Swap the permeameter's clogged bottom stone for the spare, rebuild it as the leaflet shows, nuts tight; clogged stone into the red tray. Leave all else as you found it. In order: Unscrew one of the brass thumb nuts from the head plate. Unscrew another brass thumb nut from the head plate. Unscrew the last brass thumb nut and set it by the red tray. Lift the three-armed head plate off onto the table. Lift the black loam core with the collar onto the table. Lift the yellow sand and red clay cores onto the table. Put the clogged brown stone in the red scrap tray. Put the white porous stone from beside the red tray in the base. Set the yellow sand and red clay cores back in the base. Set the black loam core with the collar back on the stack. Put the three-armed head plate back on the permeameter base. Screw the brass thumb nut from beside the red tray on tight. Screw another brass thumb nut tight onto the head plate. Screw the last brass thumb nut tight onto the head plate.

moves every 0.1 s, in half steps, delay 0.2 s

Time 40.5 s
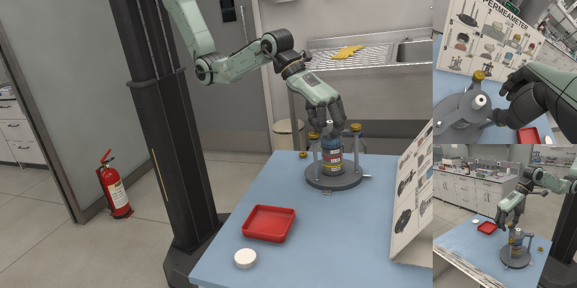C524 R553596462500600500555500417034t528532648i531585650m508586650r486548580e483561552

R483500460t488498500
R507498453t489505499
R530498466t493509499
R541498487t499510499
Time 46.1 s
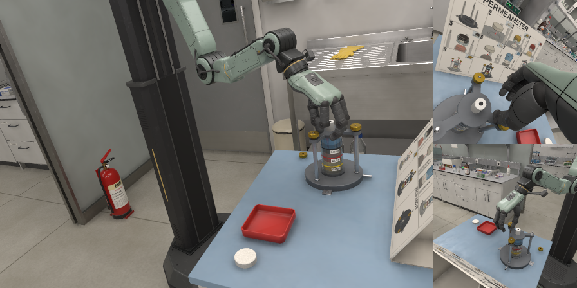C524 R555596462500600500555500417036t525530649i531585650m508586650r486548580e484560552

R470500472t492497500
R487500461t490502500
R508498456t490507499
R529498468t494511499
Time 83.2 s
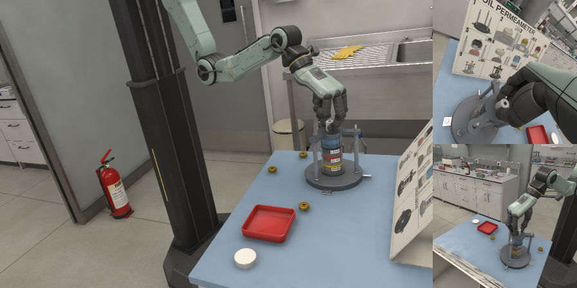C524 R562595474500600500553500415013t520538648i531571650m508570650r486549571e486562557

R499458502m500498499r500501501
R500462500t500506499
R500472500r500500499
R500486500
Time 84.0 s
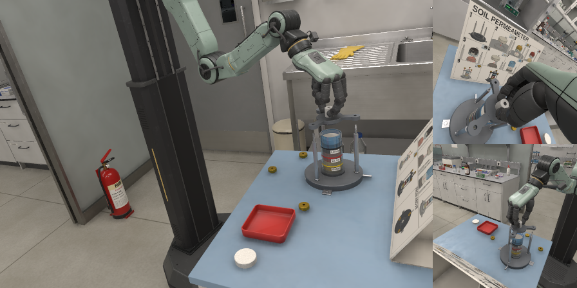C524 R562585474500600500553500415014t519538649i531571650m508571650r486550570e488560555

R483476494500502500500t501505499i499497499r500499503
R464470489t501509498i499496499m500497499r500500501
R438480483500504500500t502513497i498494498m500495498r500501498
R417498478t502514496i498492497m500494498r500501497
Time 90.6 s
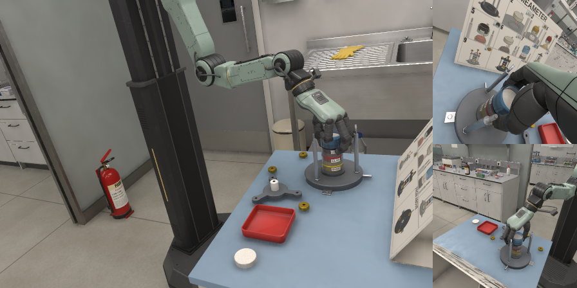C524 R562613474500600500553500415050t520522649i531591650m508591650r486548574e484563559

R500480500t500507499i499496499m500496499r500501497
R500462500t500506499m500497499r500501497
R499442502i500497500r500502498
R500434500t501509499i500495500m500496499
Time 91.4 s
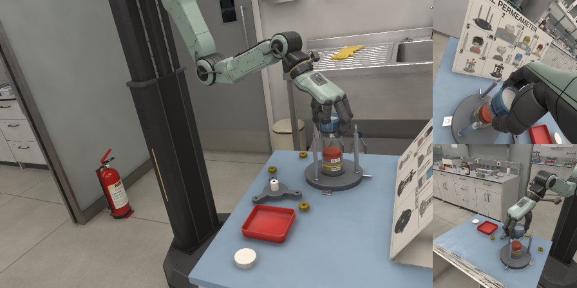C524 R562597474500600500553500415051t519521649i531591650m508591650r486551569e485562557

Rt501515498i499492499
Rt501514498i499493499m500493499
R499490502500504500500t501511498i499494499m500495499
R496470505500510500500t501510498i499495499
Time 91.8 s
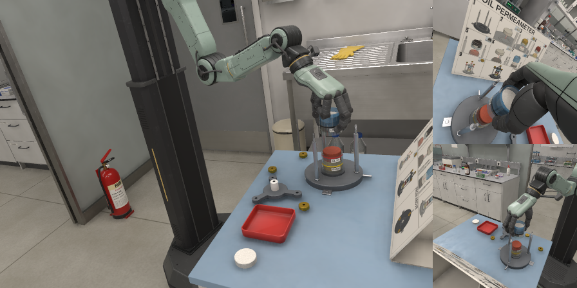C524 R562596474500600500553500415051t520521649i531591650m508591650r486551568e486562557

R485464518500518500500t501509499m500496499
R466478541500526500500t501510499m500495499
R451506559500530500500t501513498i499493499m500494498
R446536565499534502500t501516498i499492499m500493498
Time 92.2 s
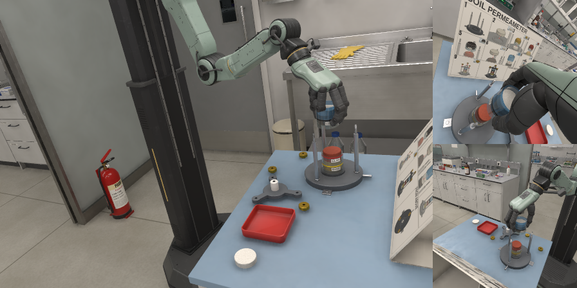C524 R559591478500600500541500409052t520520649i531591650m508591650r486551568e484563560

R447560564501536503500
R451570559502536501500
R455576554500534500500t501515498
R456580550499534502500
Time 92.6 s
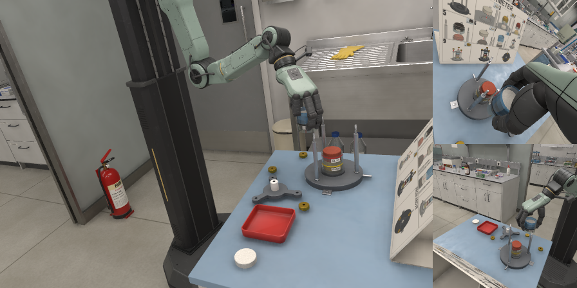C524 R547602492501600500516500401051t520521649i531591650m508591650r486551568e474567573

R459578547501534503500t501513498i499494499m501494499
R465576543502534501500t501512498m501495499
R472572535500530500500
R481564523500524500500
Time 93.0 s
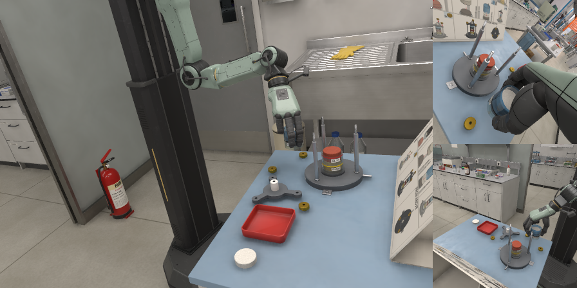C524 R538619502500600500490500401051t520521649i531591650m508591650r486551568e466569580

R488552515502518501500
R493538506t501513498i499493499m500494499
R497522501t501514498
R500508500
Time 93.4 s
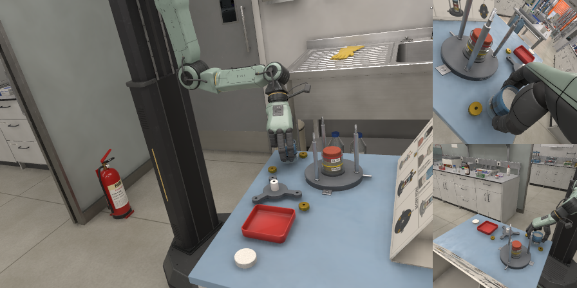C524 R536631505500600500476500403051t520521649i531591650m508591650r486551568e465569581

hold
R500500500
hold
Rt501507499i499496499m500497499
R500500500500498500500t500501500i500499500m500499500
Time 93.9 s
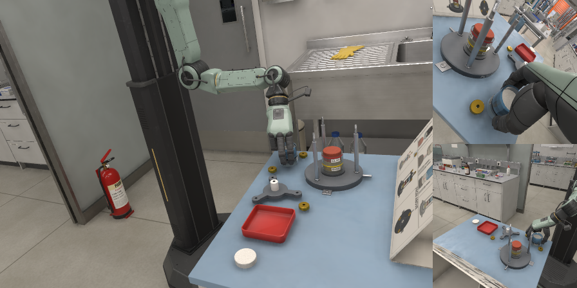C524 R535632505500600500476500403051t520521649i531591650m508591650r486551568e465569581

Rt500499500i500501500m500501500
R500500500500500500500
Rt500499500i500501500m500501500
Ri500501500m500502500
R500492500t500496500i500505500m500505500
R500472500t500493500i500507500m500508500r500498505
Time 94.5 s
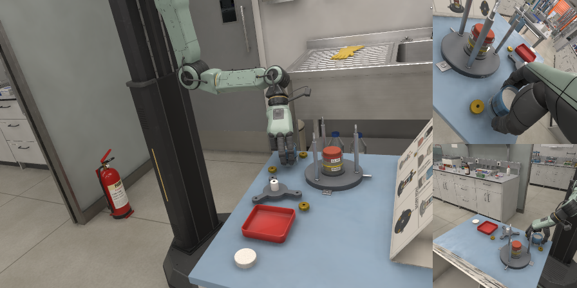C524 R536632505500600500477500403055t520518649i531593650m508593650r486551568e465569581

R500448500500498500500t500494500m500506500r500497508
R500428500t500497500m500503500r500497508
R507426492500492500500r500499507
R522440474500478500500
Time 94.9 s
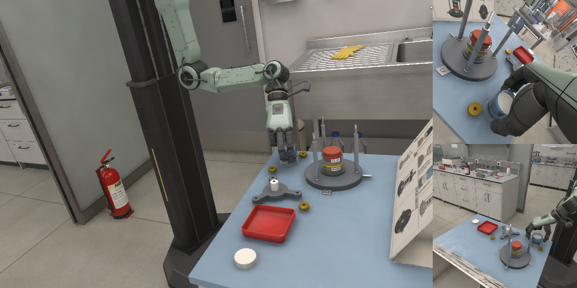C524 R536624505500600500478500402068t520513649i531599650m508600650r487549574e465569581

R534456459500468500500
R541464451500464500500r500500502
R542470449500464500500r500500501
R542474449500466500500
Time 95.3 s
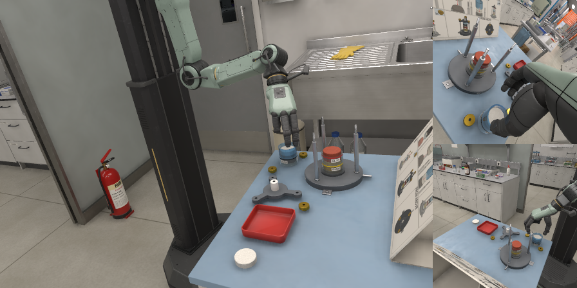C524 R542611498500600500499500400068t520512649i531600650m508600650r487548579e469568578

R542476449498466499500
R545476448498466499500
R545480446500466500500
R546484444501466498500
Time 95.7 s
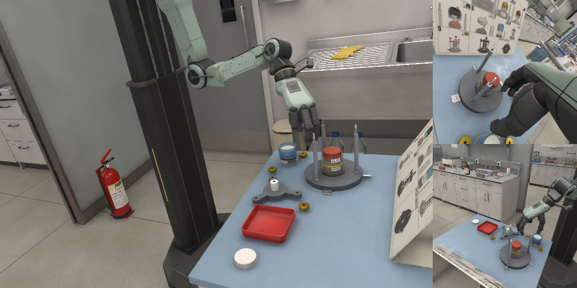C524 R552606487499600500526500403068t520512649i531600650m508600650r487548580e477566570

R542498449499466497500
R537518456499470497500
R526542469499478497500
R511568487
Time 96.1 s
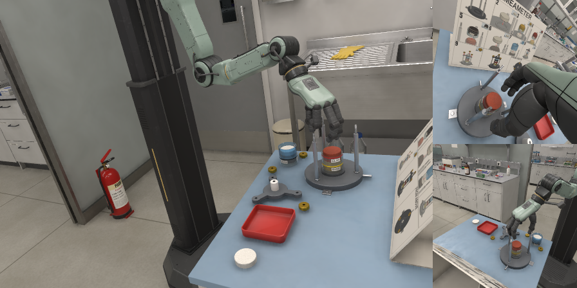C524 R560605476499600500547501412068t520512649i531600650m508600650r487548580e483563560

R501580498498498499500
R499574504
R499560504
R499546504
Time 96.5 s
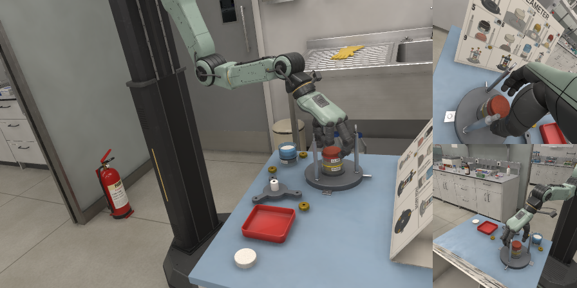C524 R563618473499600500553500415068t520512649i531600650m508600650r487548580e484563559

R499530502
R499514502
hold
hold
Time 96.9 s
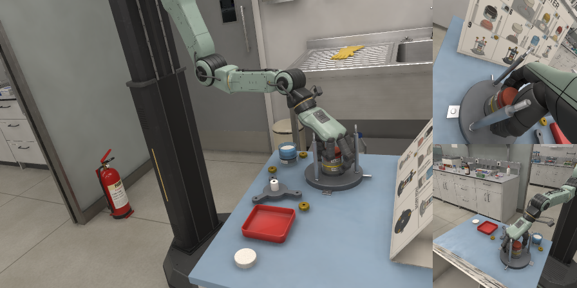C524 R562627474500600500553500415068t520512649i531600650m508600650r487548580e484563559

R500500500t500503500i500497500m500497500
Rt500505500i500495500m500495500
Ri500495500m500495500
Rt500504500i500495500m500495500
Rt500504500i500495500m500495500
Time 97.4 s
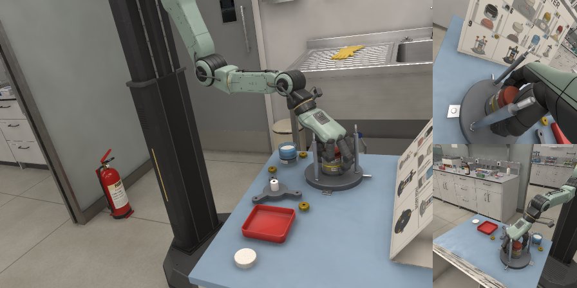C524 R563627474500600500553500415062t520516649i531596650m508597650r487548580e484563559

Rt500504500
Rt500504500i500497500m500497500
Rt500513498i499494499m500493498r500500499
Rt502530494i498486498m500485496r500500497
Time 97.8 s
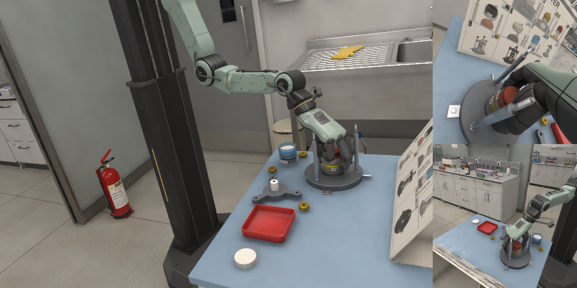C524 R563627474500600500553500415053t520519649i531591650m508591650r487548579e484563559

Rt503539489i498481496m499481494r500500496
Rt503533492i498484497m500484495
Rt502529493i499485497m500485496r500500496
Rt501522496i499488498m500488497
Rt501516498i499491499m500491498r500500497
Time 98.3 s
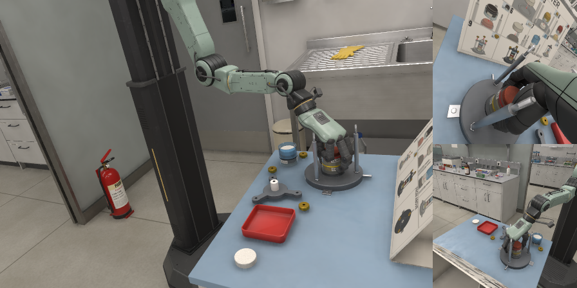C524 R562627474500600500553500415050t520521649i531590650m508591650r487548574e484563559

Rt500511498i499493499m500493498r500501497
R500494500t500507499i499495500m500495499r500501497
R500482500t500506499i499496499m500496499r500501497
R500466500t500506500i499497500r500501498
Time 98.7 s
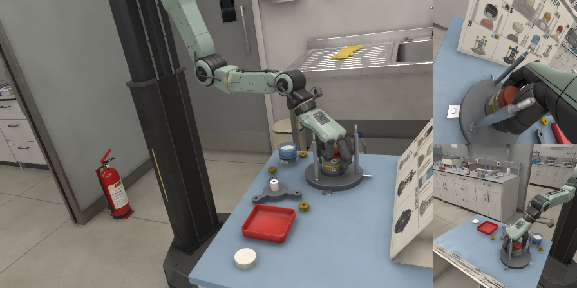C524 R562627474500600500553500415052t520520649i531590650m508591650r487549571e484563559

R500448500t501507499r500502499
R500432500t501511499i500496500m500495499
R500420500t501514498i500494499m500494499r500501499
R500418500
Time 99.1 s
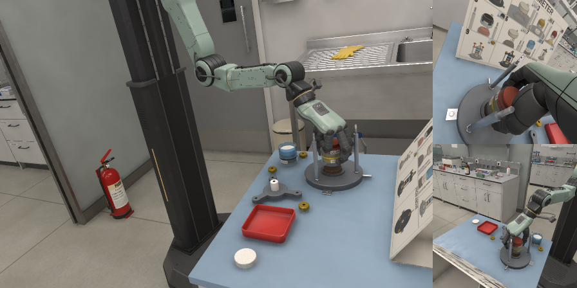C524 R562614474500600499553499415052t520519649i531590650m508591650r487551569e483563560

R500424500t500511499
R500436500t500510499i499495499r500501499
R500448500t500509499m500495499
R501462498t501508499i499496499m500496499
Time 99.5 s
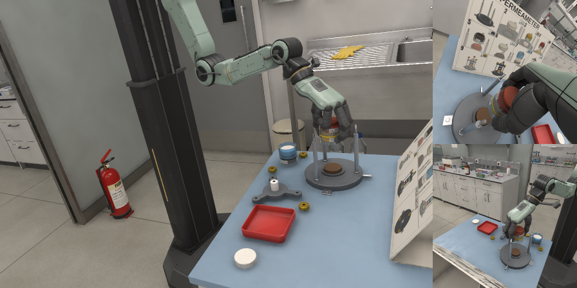C524 R562601474500600499553499415052t520519649i531590650m508590650r486551568e484562558

R501480498i499497500
R500494500r500499501
Rt500510499i499496500
Rm500495499r500499500
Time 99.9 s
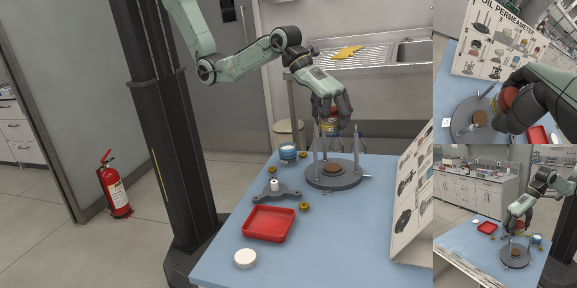C524 R562596473500600500553500415052t520519649i531591650m508590650r486552568e486562557

R499492497t500509499r500500499
R496476488500502500500
R490466469500504500500t500508499i500496499m500496499
R480468446502506501500t500507499r500500501
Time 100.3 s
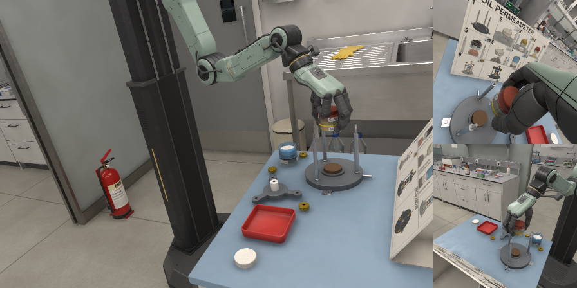C524 R562594472500600500552500415052t520519649i531590650m508590650r487551568e486561556

R472482426502508501500
R468500414500510500500t500508499r500500502
R469518412498510499500t501511499i499495500m500495499
R469534416498510499500t501513498i499494499m500494498r500500499
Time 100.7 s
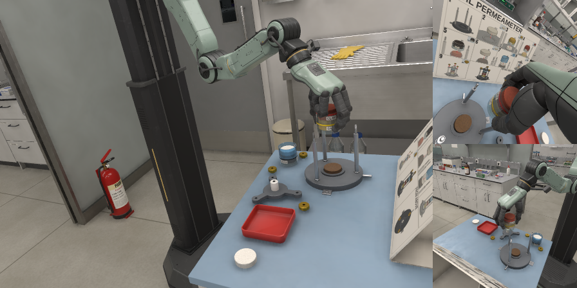C524 R557590457500600501547501412052t520519649i531590650m508590650r486551569e488557547

R473548424498510499500
R476562433498510499500t501511499i499495499
R480576446498510499500t501510499m500495499
R484586458498510499500t501511499r500501500
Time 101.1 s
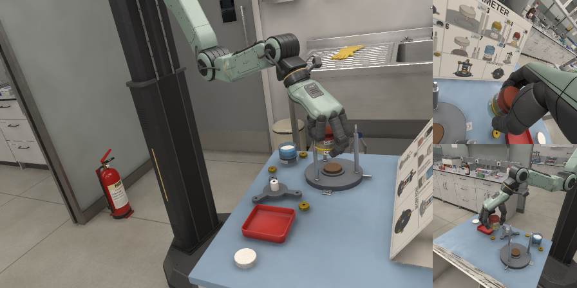C524 R550603439500600501540501408052t520520649i531590650m508590650r487551568e489553538

R488588470498508499500
R492584480496508500500
R495574490496508500500
R499564497498506499500
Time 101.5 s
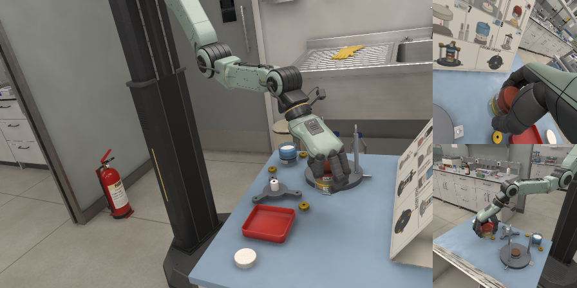C524 R547620433500600501535501406052t520520649i531590650m508591650r486552568e490549532

R501552498498504499500
R502538501t500510499
R501522503
R501508503
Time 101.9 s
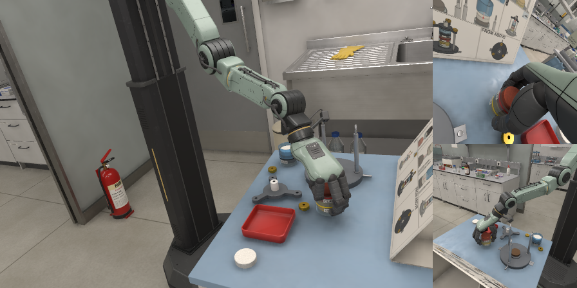C524 R547632432500600501532501405052t520520649i531590650m508591650r486552568e492546529

hold
hold
hold
Rt500505500i500497500m500497500
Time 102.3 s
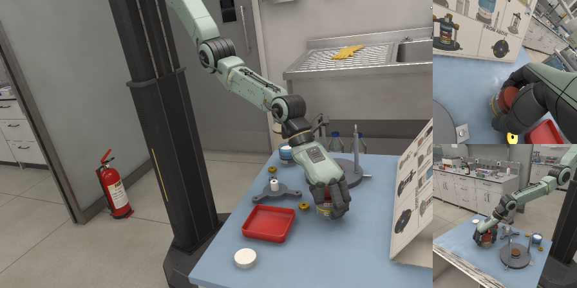C524 R547633432500600500532500405052t520519649i531590650m508590650r486552568e493546529

R500502500500498500500t500501500i500499500m500499500
R500502500500500500500t500499500i500501500m500501500
hold
Rt500499500i500501500m500502500
R500498500500498500500t500499500i500501500
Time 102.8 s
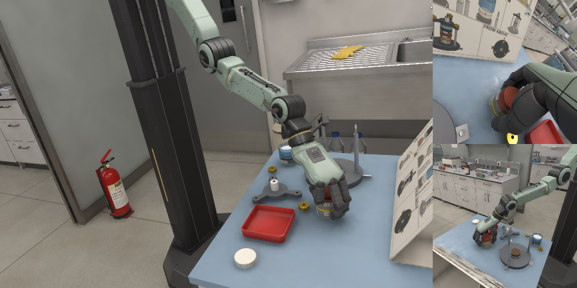C524 R547633432500600500532500405055t520518649i531591650m508592650r486552568e493546529

R500482500t500495500i500505500m500505500
R499462502t500494500i500508500m500508500r500498505
R500444500t500496500m500507500r500497508
R500436500r500497508
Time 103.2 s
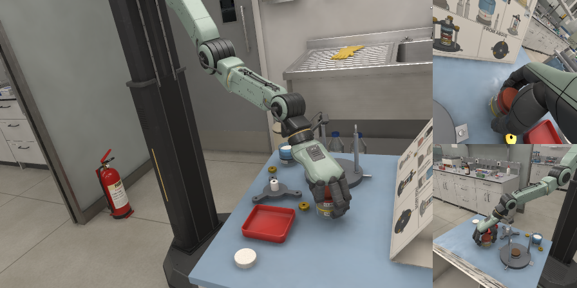C524 R547628432500600500532500405066t520513649i531598650m508598650r487551570e491548531

R500438500r500499506
R500450500r500499504
R500472500r500500503
hold
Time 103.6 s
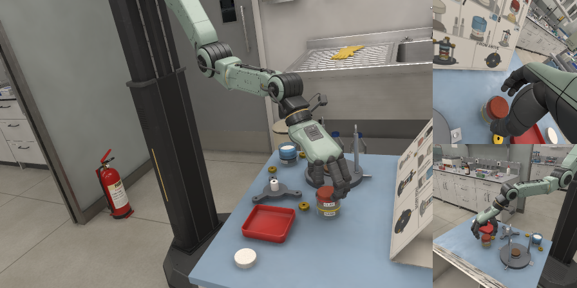C524 R547616432500600500532500405068t520512649i531600650m508600650r487549578e490550533

Rr500500501
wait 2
Rt500497500i499504501m500494498
Rt500490501i496512501m499478487
Rt500481500i493520500m499461467
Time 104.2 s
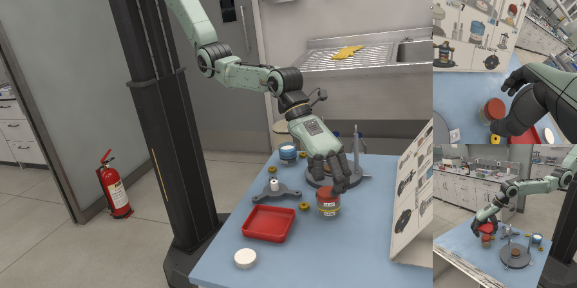C524 R547615432500600500532500405069t520512649i531601650m508599650r487548579e490550533

Rt500478499i491520498m500460453
Rt500484498i492513497m500475454
Ri495505498m500492474
Rm501499489
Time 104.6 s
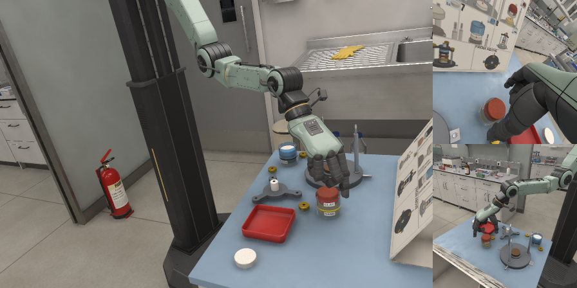C524 R547615432500600500532500405079t519491649i523622650m506557610r487548579e490550533

Rm501500496
Rm501499497
hold
hold
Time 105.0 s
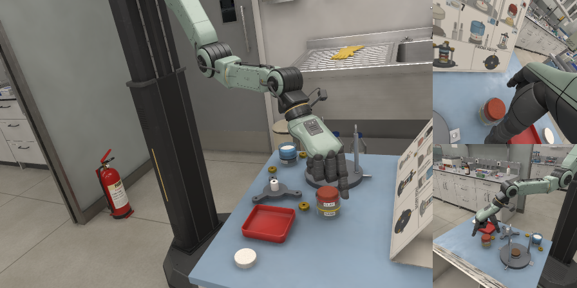C524 R547615432500600500532500405082t519487647i520624649m508553591r487548579e490550533

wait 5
R502484501500498500500t500506501i500498500
R501466503500496500500t500510501i500494501
R502450507500496500500t500512501i500492501
R505444515500494500500t500512500i500493499
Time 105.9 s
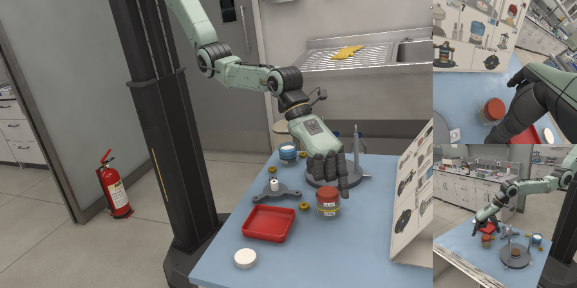C524 R548612432500600500534500406074t520492648i520618651m508552590r487548579e490550534

R511438528500492500500t500511500i500496498
R516440542500492500500t500511500
R521452559500492500500t500510496i499497499
R524468568500492500500t500511490i499493500
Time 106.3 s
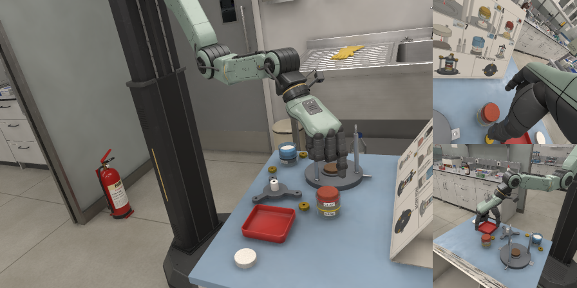C524 R550599438500600499538499408055t520506649i520609650m508552590r487548579e489553537

R526488574500492500500t501511484i499490496
R527504576502490501500i500489490
R527518576502490501500t502504491i502490485
R527528572500492500500t501501496i501496492
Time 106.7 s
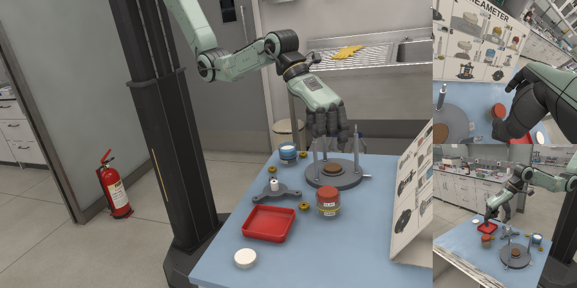C524 R555595454501600498544498410036t521521634i519598646m508552590r487548579e487558547

R524542567501492498500i501497492
R521550559501492498500t500502499i500500502
R516562549500492500500t500504499i500496501m500500497r500500498
R513572535500492500500t499499501i500500499m499500500r500500501
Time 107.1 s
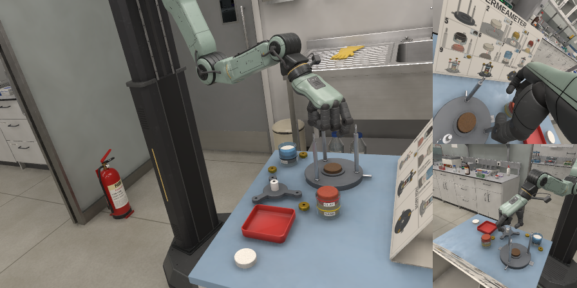C524 R560602467501600498549498413031t522522630i521592635m508552590r487548579e484562557

R506576517t500501502i501496497m500500499r500500499
R500576506501498498500t500503501i501495497m500500497r500501497
R498570499t501507499i501493498r500500496
R499562497m500500496r500500496
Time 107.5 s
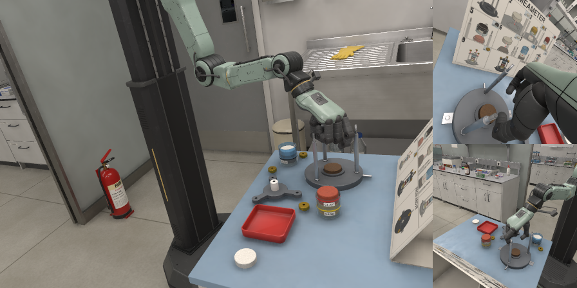C524 R562619473501600498553498415028t521524632i521589634m508552588r487549578e483563560

R500550500t500495499i500505498m500500504r500499503
R500542500r500500504
R500534500
R500524500
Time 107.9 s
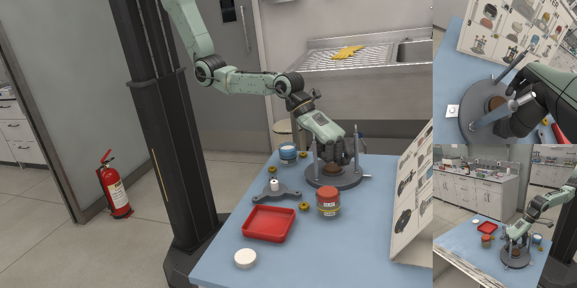C524 R562630473501600498553498415025t522526630i522587632m508552587r487548577e483563560

R499512502
hold
Rt500500501
Rt501502499i500498499
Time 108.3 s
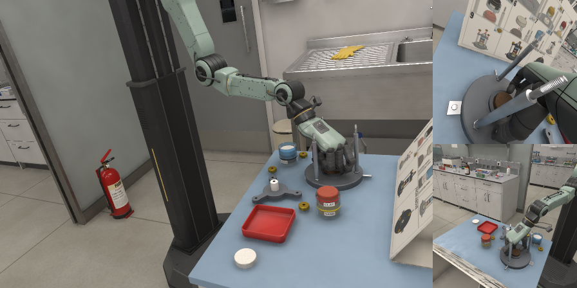C524 R562634473502600498553497415031t521522630i522591631m508553590r487549579e483563559

Rt501505499i500495499
hold
Rt500499501i500499500
Rt500501500i500498499m500500499
Rt500504500i501495499m500500496r500500497
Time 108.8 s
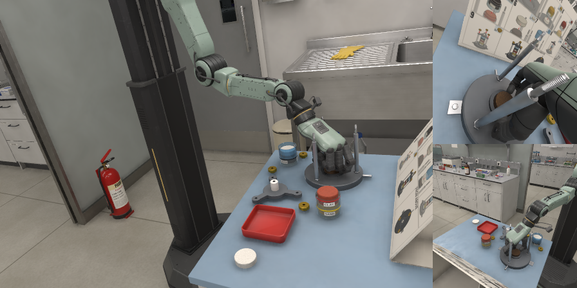C524 R562634473502600498553497415028t522524629i522589630m508553590r487549579e483563559

Rt500507499i501493498
Rm500500496r500500496
Rt501508498i501492498m500500496r500500497
Rm500500496r500500497
Rm500500496r500500497
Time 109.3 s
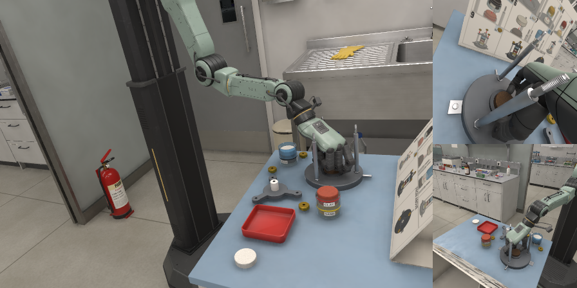C524 R562634473502600498553498415026t522525629i522588630m508553585r487549575e483563559

R500502500m500500496r500501497
R500488500
R500468500m500500497r500501497
R500440500m500500497r500501497
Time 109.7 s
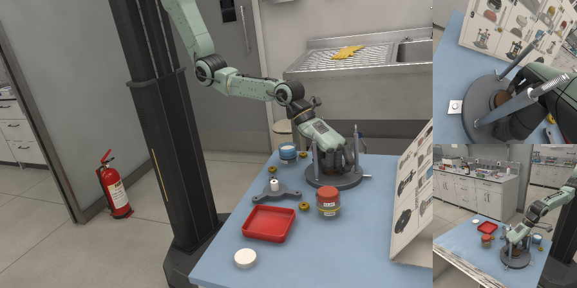C524 R562633473502600498553498415026t522525629i522588630m508553580r487550572e483563559

R500420500
R499404497m500501498r500501498
R497398497501502503500
R490396488501506503500
